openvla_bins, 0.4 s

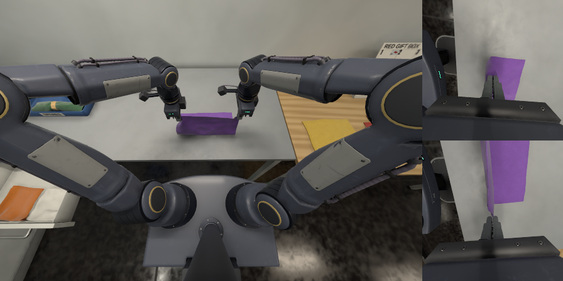R 123 -105 603, 0 42 91, -5 -91 42, 2. L -139 -97 604, 0 42 91, -4 -91 42, 2. Base. Head 0 63. Camera 1487, 0 -45 -89

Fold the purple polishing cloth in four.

124 108 155 109 128 124 0 123 110 154 108 128 123 0 128 128 128 128 128
